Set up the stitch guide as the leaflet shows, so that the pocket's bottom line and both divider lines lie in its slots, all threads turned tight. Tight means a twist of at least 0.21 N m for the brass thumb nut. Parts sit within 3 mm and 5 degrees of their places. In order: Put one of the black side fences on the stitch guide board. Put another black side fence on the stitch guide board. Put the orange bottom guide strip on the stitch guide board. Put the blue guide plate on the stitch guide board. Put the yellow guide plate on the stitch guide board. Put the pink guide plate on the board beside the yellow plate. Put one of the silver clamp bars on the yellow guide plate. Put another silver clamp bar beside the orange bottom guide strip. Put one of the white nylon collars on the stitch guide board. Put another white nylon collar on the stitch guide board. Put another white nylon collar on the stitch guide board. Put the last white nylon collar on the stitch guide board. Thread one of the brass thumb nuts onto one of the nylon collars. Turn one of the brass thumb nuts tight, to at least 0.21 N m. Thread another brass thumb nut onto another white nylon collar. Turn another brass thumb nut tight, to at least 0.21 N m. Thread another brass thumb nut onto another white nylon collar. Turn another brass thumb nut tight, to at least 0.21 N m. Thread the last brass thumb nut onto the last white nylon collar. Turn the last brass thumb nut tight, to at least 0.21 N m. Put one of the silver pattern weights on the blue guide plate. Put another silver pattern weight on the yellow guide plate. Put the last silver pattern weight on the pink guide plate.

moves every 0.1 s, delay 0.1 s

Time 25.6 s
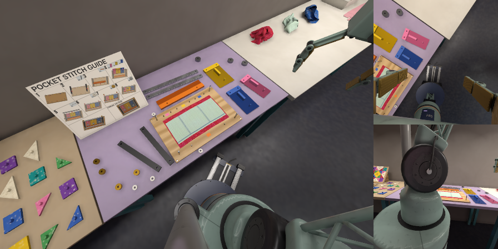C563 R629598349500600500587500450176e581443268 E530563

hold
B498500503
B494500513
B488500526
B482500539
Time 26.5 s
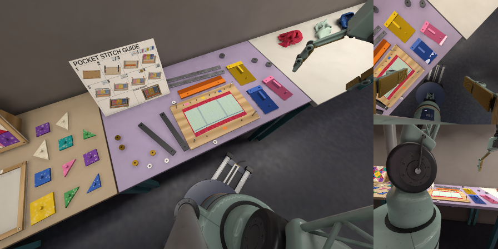C563 R629598350500600499587500450176e584443269 E530563

B463508578
B462510580
B463512579
B466514576
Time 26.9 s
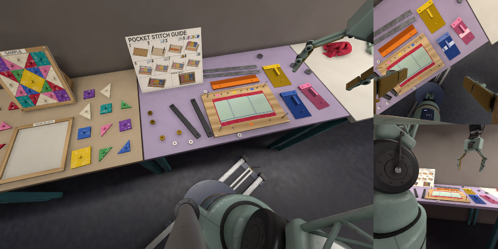C563 R629598350501600499587499450176e584443269 E530563

B470514571
B474514563
B478513554
B483511543
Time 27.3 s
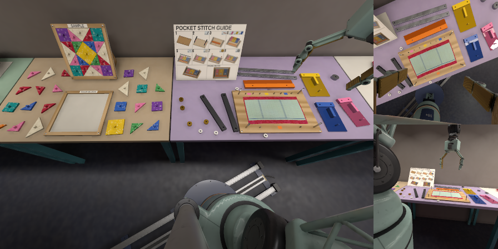C563 R629598350501600499587499450176e583443269 E530563

B488509531
B493505518
hold
hold
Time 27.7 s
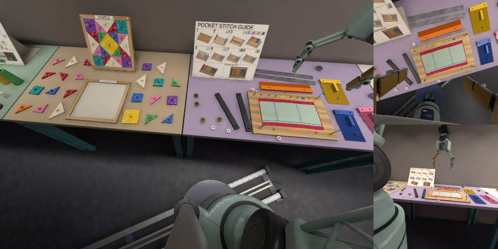C563 R629598349501600499587499450176e581443268 E530563

hold
hold
hold
hold
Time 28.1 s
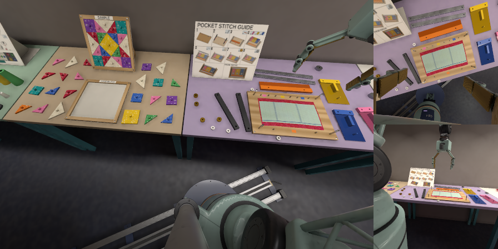C563 R629598349500600500587500450176e581443268 E530563

E486495
E459485
E424472
E393461
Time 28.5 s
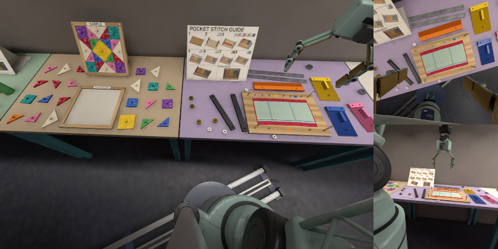C562 R619599359500600500591500458176e578443274 E525562

E376455
E378455
E398462
E432475
